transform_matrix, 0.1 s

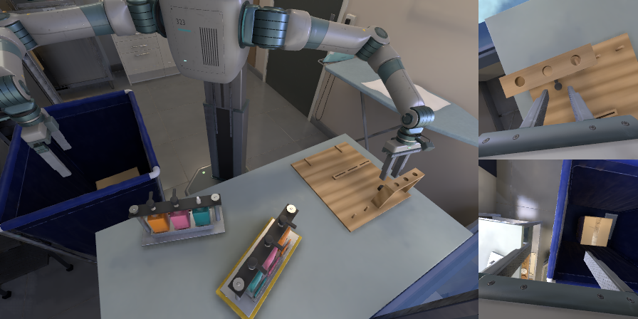R 565 -340 230, 0 0 -100, -70 -71 0, 128. L 152 811 95, 18 11 -98, 53 -84 0, 46. Base. Camera 865 381 789, -64 -20 -74, -30 95 1
right matrix: 0.710 -0.704 -0.002 0.565 -0.704 -0.710 -0.002 -0.340 0.000 0.003 -1.000 0.230; gripper: 0.128
left matrix: 0.826 0.535 0.179 0.152 0.523 -0.845 0.109 0.811 0.209 0.003 -0.978 0.095; gripper: 0.046
base: 0.000 0.000 0.000

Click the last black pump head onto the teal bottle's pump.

right matrix: 0.710 -0.704 -0.002 0.565 -0.704 -0.710 -0.002 -0.339 0.000 0.003 -1.000 0.230
left matrix: 0.824 0.536 0.182 0.158 0.525 -0.844 0.110 0.815 0.213 0.004 -0.977 0.057
